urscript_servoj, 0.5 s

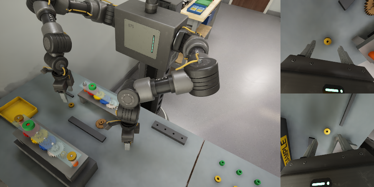R joints 116 18 -122 99 -63 21 -131, 539 -165 95, -1 0 -100, -87 -50 1, 66. L joints 109 24 -120 96 -67 16 101, 553 216 55, -1 0 -100, -86 -51 0, 74. Torso joints 680. Base. Camera 880 427 774, -60 -32 -73, -53 84 7
servoj([2.0272, 0.3057, -2.1313, 1.7235, -1.1021, 0.3737, -2.2848]) # right
rq_move(101) # right
servoj([1.9071, 0.4220, -2.0928, 1.6708, -1.1673, 0.2723, 1.7629]) # left
rq_move(84) # left
set_torso([0.680])
set_base([0.000, 0.000, 0.0000])

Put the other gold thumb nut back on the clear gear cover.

servoj([1.9524, 0.3060, -2.1495, 1.7224, -1.0653, 0.2937, -2.2841]) # right
set_base([0.000, 0.000, -0.0004])
